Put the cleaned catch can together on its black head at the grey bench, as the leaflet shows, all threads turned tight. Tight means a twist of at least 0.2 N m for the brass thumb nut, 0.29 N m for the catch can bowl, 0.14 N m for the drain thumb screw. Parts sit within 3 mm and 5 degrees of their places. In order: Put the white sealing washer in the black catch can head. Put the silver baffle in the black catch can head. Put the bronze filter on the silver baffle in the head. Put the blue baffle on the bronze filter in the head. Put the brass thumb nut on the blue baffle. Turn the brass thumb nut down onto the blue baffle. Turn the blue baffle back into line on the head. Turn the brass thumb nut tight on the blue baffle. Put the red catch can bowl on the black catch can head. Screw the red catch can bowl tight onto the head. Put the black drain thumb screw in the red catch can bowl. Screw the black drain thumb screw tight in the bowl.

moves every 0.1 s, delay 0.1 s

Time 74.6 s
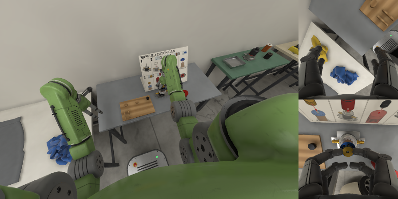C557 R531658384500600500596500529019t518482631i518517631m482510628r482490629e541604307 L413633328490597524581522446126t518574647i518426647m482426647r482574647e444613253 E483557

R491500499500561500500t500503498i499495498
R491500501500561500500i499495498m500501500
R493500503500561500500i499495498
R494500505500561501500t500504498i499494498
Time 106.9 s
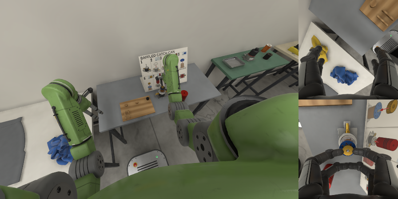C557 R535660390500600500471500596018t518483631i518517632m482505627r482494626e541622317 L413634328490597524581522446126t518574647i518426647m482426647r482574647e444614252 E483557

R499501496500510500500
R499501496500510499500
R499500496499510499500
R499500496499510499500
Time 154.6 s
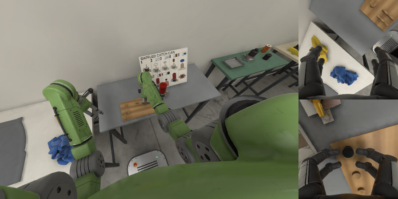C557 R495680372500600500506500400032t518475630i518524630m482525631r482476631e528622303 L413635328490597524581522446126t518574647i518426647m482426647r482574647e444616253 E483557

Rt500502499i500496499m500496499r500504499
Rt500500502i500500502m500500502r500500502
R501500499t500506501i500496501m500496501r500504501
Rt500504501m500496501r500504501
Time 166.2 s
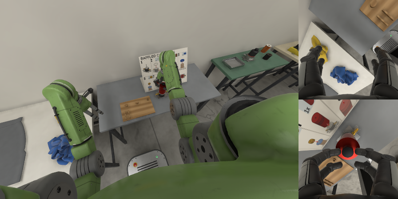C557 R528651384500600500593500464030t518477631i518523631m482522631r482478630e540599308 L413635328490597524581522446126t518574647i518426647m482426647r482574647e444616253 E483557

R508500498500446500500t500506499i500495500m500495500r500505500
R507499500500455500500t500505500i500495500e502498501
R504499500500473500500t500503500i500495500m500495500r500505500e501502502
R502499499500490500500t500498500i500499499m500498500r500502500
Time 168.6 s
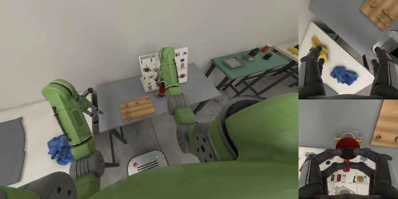C557 R528651392500600500406500467020t518482631i518517631m482509628r482490627e539609318 L413634327490597524581522446126t518574647i518426647m482426647r482574647e444615253 E483557

R510499497500560501500t500507497
R509499495500560501500t500506497i500491496r500500501e504505499
R508500493500560500500t500505498m500501501r500499501e503503498
R507500491500560500500i500492497m500502502r500498502e503502495
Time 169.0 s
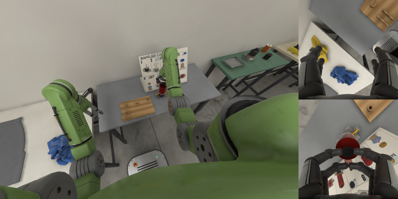C557 R532651392500600500415500552020t518482631i518517631m482507627r482492627e540612319 L413634327490597524581522446126t518574647i518426647m482426647r482574647e444616252 E483557

R505500490500559500500t500504498i500493497m500503502r500497501
R503500489500560500500t500503498i500494497m500503501r500497501
R501500489500559500500t500503499i500495498m500503501r500497501
R499500490500553500500t500502499m500503501r500497501
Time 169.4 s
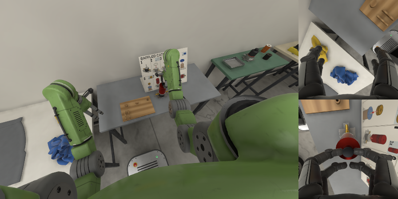C557 R534652389500600501486499599020t518482631i518518631m482510629r482489629e541615316 L413635328490597524581522446126t518574647i518426647m482426647r482574647e444616253 E483557

R498500492500545500500i500495498m500501500r500499500
R498500494500527501500t500501500i500498500m500499500r500501500
Rt500499500i500501500e500485495
R500499499499501500500i500501500m500500499r500500499
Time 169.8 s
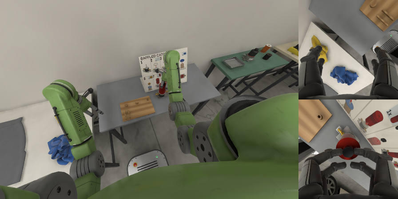C557 R534652386499600501538499592021t518482631i518519632m482511629r482488629e541618315 L413635328490597524581522446126t518574647i518426647m482426647r482574647e444616253 E483557

Rt500498500i500502500m500502500r500498500
R500499499t500497500i500502500m500503500r500497500
Rt500494500i500505500m500508501r500492501e501486494
Rt500497499i500503499m500509501r500492501e500486494
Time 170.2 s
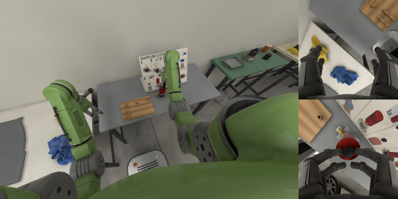C557 R534652386500600500538500592026t518479631i518521632m482513629r482486629e541617315 L413635328490597524581522446126t518574647i518426647m482426647r482574647e444616253 E483557

Ri500501499m500508501r500493501e500486494
Rt500501500m500505501r500495501e500486494
Rt500501500e500486494
Re500486494
R500499499500497500500t500501500
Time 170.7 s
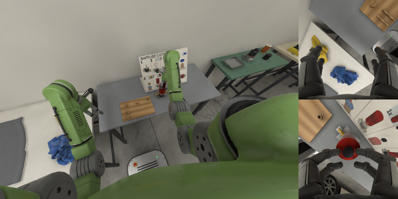C557 R534652386500600500538500592030t518477631i518523631m482522630r482478630e541617315 L413635328490597524581522446126t518574647i518426647m482426647r482574647e444616253 E483557

R501499501501481500500
R501499504501464500500
R501499506500450500500
R499498508500443500500
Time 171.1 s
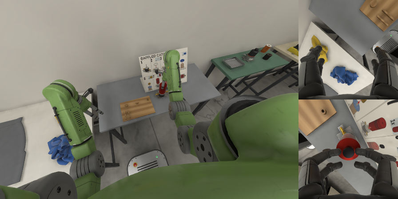C557 R534652387500600500512500599030t518477630i518523631m482522630r482478630e541616315 L413635328490597524581522446126t518574647i518426647m482426647r482574647e444616253 E483557

R497499508500440500500
R495499507501439500500
R494499505501439500500
R492499503501439500500
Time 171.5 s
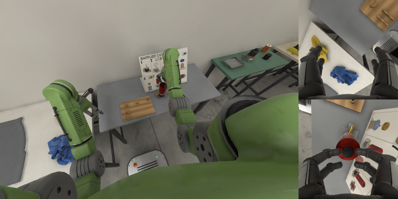C557 R533652391500600500432500574029t518477630i518523631m482522630r482478630e541612318 L413635328490597524581522446126t518574647i518426647m482426647r482574647e444616253 E483557

R491498501501440500500
R491499499500440500500
R491499498500439499500
R492499496501439500500
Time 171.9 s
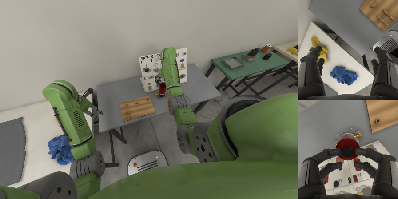C557 R529652392500600500400500493029t518477630i518523631m482522630r482478630e539608318 L413635328490597524581522446126t518574647i518426647m482426647r482574647e444616253 E483557

R493499494501439500500
R494499492500439500500
R495499491500440500500
R497499490500440500500
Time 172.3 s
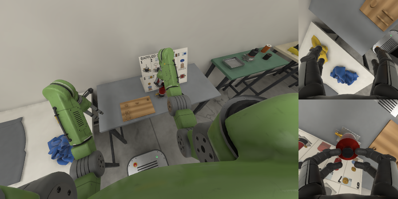C557 R526652390500600500443500418029t518477630i518523631m482522630r482478630e538605316 L413635328490597524581522446126t518574647i518426647m482426647r482574647e444616253 E483557

R499499490500439500500
R501499490500439500500
R503499490501439500500
R505499491501439500500
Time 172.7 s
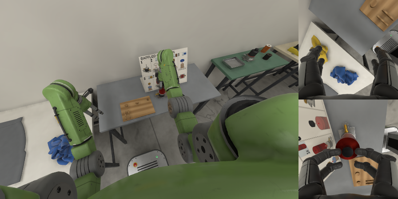C557 R525652387500600500528500404029t518477630i518523631m482522630r482478630e538602312 L413635328490597524581522446126t518574647i518426647m482426647r482574647e444616253 E483557

R507499492500439500500
R509499494500439500500
R509499496500439500500
R509500498500440499500t500503500i500497500m500498500r500502500
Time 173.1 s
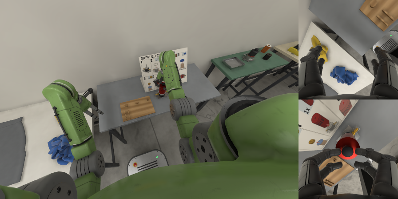C557 R528651384499600500593501462029t518477630i518523631m482522630r482478630e540599308 L413635328490597524581522446126t518574647i518426647m482426647r482574647e444616253 E483557

R508499500500446500500t500505500i500495500m500496500r500504500
R507499501500454500500i500495500e502497502
R504499500501473500500t500503500i500495500m500496500r500504500e501501502
R502499499500490500500t500498500i500499500m500496501r500504501e500502501
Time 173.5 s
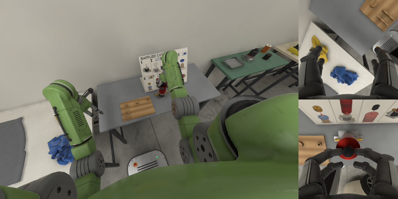C557 R532651384500600500592500540023t518481631i518520631m482519630r482480630e541596308 L413635328490597524581522446126t518574647i518426647m482426647r482574647e444616253 E483557

Rt500499499i500498499m500499500r500501500
Rt500502498i500494497m500496498r500504498
R499499499500504500500t500506497i500489494m500492495r500508495
R496499498500519500500t500508496i500487493m500490494r500510494
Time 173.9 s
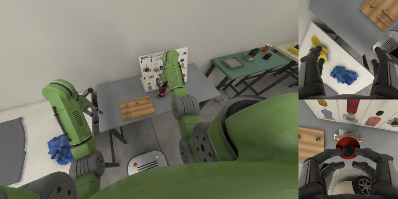C557 R532651384500600500588500548023t518480630i518519631m482516630r482483630e541596308 L413634328490597524581522446126t518574647i518426647m482426647r482574647e444615253 E483557

R494499497500536500500r500508496
R492499498500550500500t500509497i500486494m500494498r500506498
R491499499500558500500m500497500
R491499502500561500500r500502500
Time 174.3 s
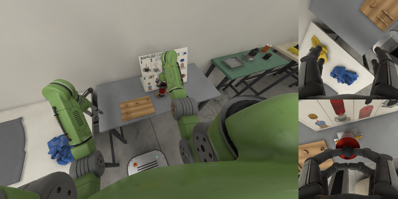C557 R530651384500600500600500503020t518482630i518518630m482507625r482493625e540598308 L413634328490597524581522446126t518574647i518426647m482426647r482574647e444615253 E483557

R492500504500561500500
R493500505500560500500t500507497i500488495m500500501r500500501
R495500506500560500500t500505498i500490496m500502502r500498502
R497500508500561500500t500504498i500492497m500504502r500496502
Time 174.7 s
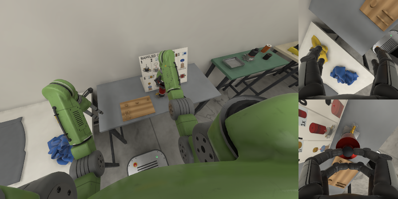C557 R526651385500600500565500424019t518482631i518517631m482506626r482493626e539603310 L413634328490597524581522446126t518574647i518426647m482426647r482574647e444615253 E483557

R499500508500561500500t500503498i500494497m500505502r500495502
R501500508500561500500i500495498m500505502r500495502
R503500508500561500500t500503499
R505500507500561501500t500505498i500493497m500499500r500501500
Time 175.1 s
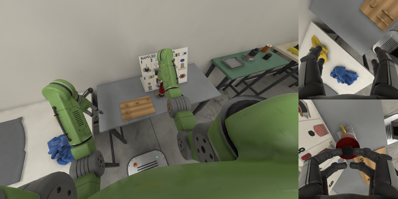C557 R525651389500600500482500402020t518481631i518518631m482511628r482488628e538606315 L413634328490597524581522446126t518574647i518426647m482426647r482574647e444615253 E483557

R507499505500561501500t500506497i500490495m500496498r500504498
R509500504500561500500t500508496i500488494m500494497r500506497
R509500502500561500500
R510499499500561500500t500507497
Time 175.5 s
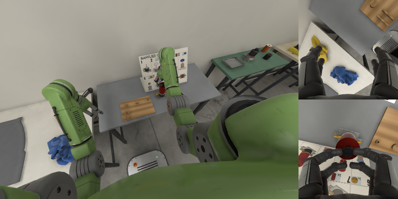C557 R528651392500600500412500453020t518482630i518517631m482509627r482490628e539609318 L413634327490597524581522446126t518574647i518426647m482426647r482574647e444615253 E483557

R510499497500561500500i500489495m500499500
R509500495500561500500t500506497i500490495m500501500r500499500e504506500
R508499493500561500500t500505498i500491496m500502501r500498501e504503497
R507499492500561500500i500492496m500503501r500497501
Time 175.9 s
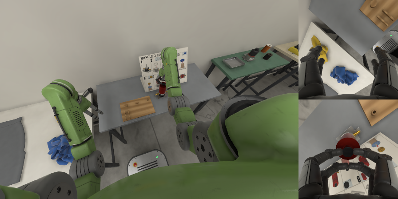C557 R532651392500600500408500540020t518482630i518518631m482507627r482492626e540612319 L413634327490597524581522446126t518574647i518426647m482426647r482574647e444615252 E483557

R506500490500561500500t500504499i500492497m500503502r500497502
R503500489500561500500i500493497
R501500489500560500500
R500500490500554500500t500504498i500492497
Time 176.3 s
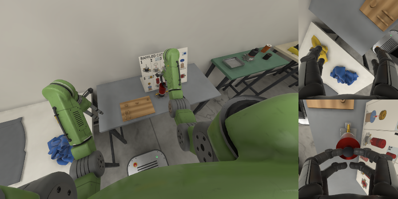C557 R534651389500600500474500597020t518482631i518518631m482510628r482489628e541616317 L413635327490597524581522446126t518574647i518426647m482426647r482574647e444616253 E483557

R499500491500545500500t500503499i500494498
R498500494500527500500t500501500i500498500
R499500497500510500500t500499500i500501500
Rt500498500m500501500r500499500
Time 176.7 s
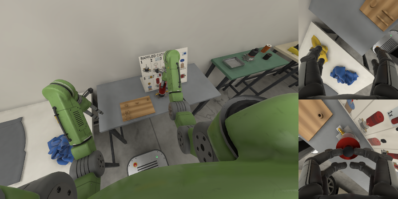C557 R534651386500600500537500593021t518482631i518519631m482510629r482489628e541617315 L413635328490597524581522446126t518574647i518426647m482426647r482574647e444616253 E483557

Rt500498500i500502500m500503500r500497500
R500499499t500497500i500502500m500504500r500496500
Rt500495500i500505500m500508501r500492501
Rt500497500i500504499m500509501r500492501
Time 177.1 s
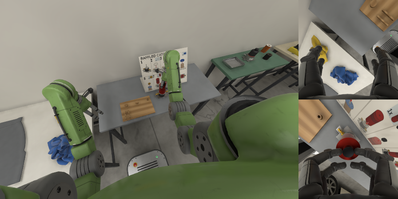C557 R534652386500600500538500592025t518479631i518521632m482513629r482487629e541617315 L413635328490597524581522446126t518574647i518426647m482426647r482574647e444616253 E483557

Rt500499500i500502499m500508501r500493501
Ri500499499m500505501r500496501
hold
Rr500499501
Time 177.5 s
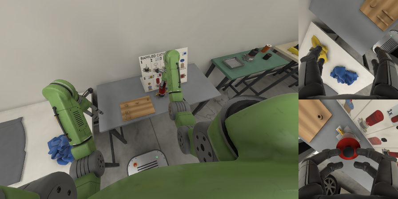C557 R534652386500600500538500592031t518477631i518524631m482522630r482479630e541617315 L413635328490597524581522446126t518574647i518426647m482426647r482574647e444616253 E483557

R500499499500497500500
R501499502500482500500
R501499504500464500500r500499500
R500499507501450500500
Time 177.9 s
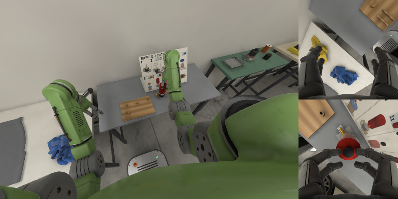C557 R534652387500600500521500598030t518477631i518523631m482522630r482478631e541616315 L413635328490597524581522446126t518574647i518426647m482426647r482574647e444616253 E483557

R499499507501443500500
R497498507500440500500
R496498507500439500500
R494499506501439500500
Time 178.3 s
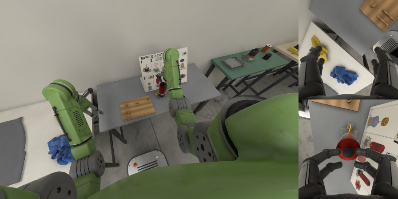C557 R533652391500600500441500581030t518477631i518523631m482522630r482477631e541613317 L413635328490597524581522446126t518574647i518426647m482426647r482574647e444616253 E483557

R492499503501439500500
R491499501500440500500
R491499500500440500500
R491499498501440500500
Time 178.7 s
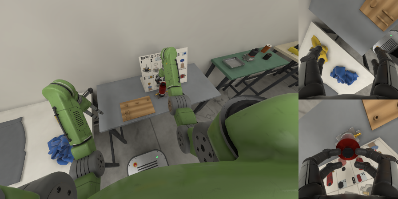C557 R530652392500600500400500504030t518477631i518523631m482522630r482477631e540609318 L413635328490597524581522446126t518574647i518426647m482426647r482574647e444616253 E483557

R491499495501439500500
R493499493500439500500
R494499492500439500500
R495499491501439500500
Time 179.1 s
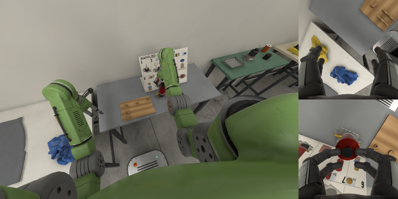C557 R527651391500600500434500425030t518477631i518523631m482522630r482477631e539605317 L413635328490597524581522446126t518574647i518426647m482426647r482574647e444616253 E483557

R497499491501440500500
R500499490500440499500
R501499490500439500500
R503499490500439500500
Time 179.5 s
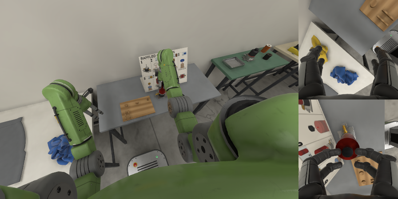C557 R525651387500600500518500402030t518477631i518523631m482522630r482477631e538603313 L413635328490597524581522446126t518574647i518426647m482426647r482574647e444616253 E483557

R505499491500439500500
R507499493500440500500
R508499494500440500500
R509499496500439500500
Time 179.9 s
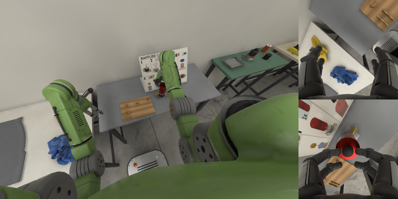C557 R528651384500600500588500452030t518477631i518523631m482522630r482477631e539599309 L413635328490597524581522446126t518574647i518426647m482426647r482574647e444616253 E483557

R509499498501440500500t500503500i500497500m500498500r500503500
R508500499501446500500t500505500i500495500m500496500r500505500
R507499500500454500500t500505500i500495500
R505499500500472500500t500504500i500495500m500496500r500505500e501498503
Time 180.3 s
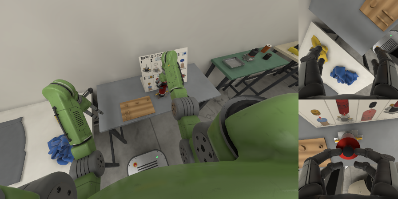C557 R531651384500600500595500533024t518480631i518520631m482520630r482480631e541596307 L413635328490597524581522446126t518574647i518426647m482426647r482574647e444616253 E483557

Rt500498500i500501500m500496501r500505500e500502502
Rt500500499i500497499m500498500r500502499
Rt500503497i500493496m500495497r500505497
R499499499500503500500t500507496i500487494m500491494r500509494
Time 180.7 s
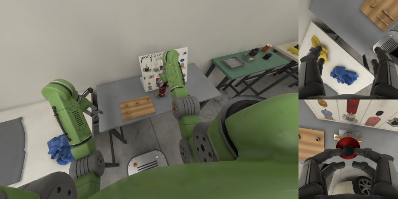C557 R532651384500600500588500547023t518480631i518519631m482516631r482485630e541595307 L413634328490597524581522446126t518574647i518426647m482426647r482574647e444615253 E483557

R497499498500518500500t500507496i500487493m500491494
R494499497500536500500t500509497i500486494m500491497r500508497
R492499498500550500500m500495499r500505499
R491499499500558500500
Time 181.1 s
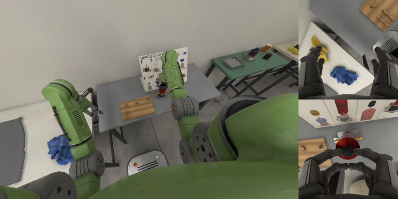C557 R530651384500600500599500514020t518482630i518517630m482507625r482493625e541596307 L413634328490597524581522446126t518574647i518426647m482426647r482574647e444615253 E483557

R491499501500560500500
R492500503500561500500t500507496i500488494m500500501r500501500
R493500505500561500500t500506497i500490495m500502501r500498501
R495500506500561500500t500504498i500492497m500504502r500496502
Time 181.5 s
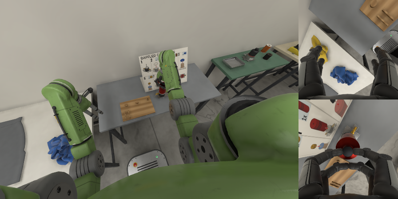C557 R527651385500600500573500432019t518482631i518517631m482507626r482494626e539601309 L413634328490597524581522446126t518574647i518426647m482426647r482574647e444615253 E483557

R497500507500561501500t500503498i500494497m500504502r500495502
R499500508500561501500t500503499i500495498m500504502r500496502
R501500508500561500500
R503500508500561500500t500505498i500493497m500499500r500501500
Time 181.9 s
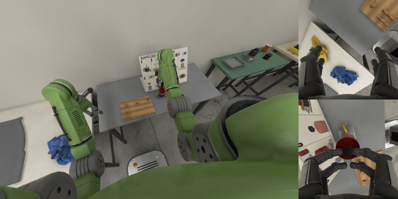C557 R525651388500600500493500400020t518481631i518517631m482511628r482489628e538604313 L413634328490597524581522446126t518574647i518426647m482426647r482574647e444615253 E483557

R505500507500561500500t500506497i500491496m500497498r500503498
R507500506500561501500t500507497
R509499504500560501500r500503498
R509499502500561500500i500490495m500498499
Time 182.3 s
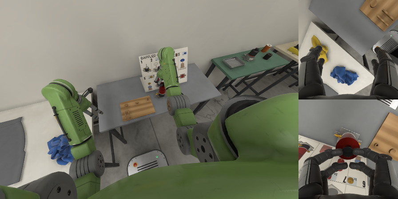C557 R527651392500600500418500443020t518482630i518517631m482509627r482491627e538607317 L413634328490597524581522446126t518574647i518426647m482426647r482574647e445615253 E483557

R510499500500561500500m500499500r500501500
R510500497500560500500
R509500495500560500500t500505498i500491496m500501501r500499501
R508500493500560500500i500491496e504504498
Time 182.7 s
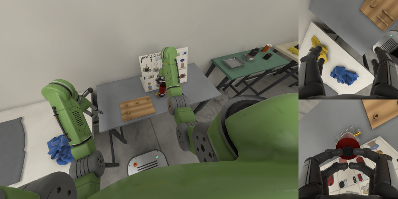C557 R531651392500600500404500528020t518482630i518518631m482508627r482492627e540611319 L413634327490597524581522446126t518574647i518426647m482426647r482574647e444615252 E483557

R507499492500561500500t500504498i500492497m500502501r500498501e503500494 Le500500501
R506500490500561500500i500493497m500503501r500498501
R504500489500561500500r500497501
R502500489500560500500t500503499i500493497r500498501
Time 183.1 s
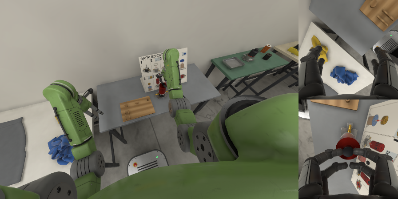C557 R534652390500600500462500593020t518482630i518518631m482510628r482491628e541614317 L413635328490597524581522446126t518574647i518426647m482426647r482574647e444616253 E483557

R499500490500554500500t500504498i500492496m500499500r500500501
R498500491500545500500t500503499i500493497m500499500r500501500
R499500494500527500500t500501500i500498500
R499499497500510500500t500499500i500501500m500501500r500499499
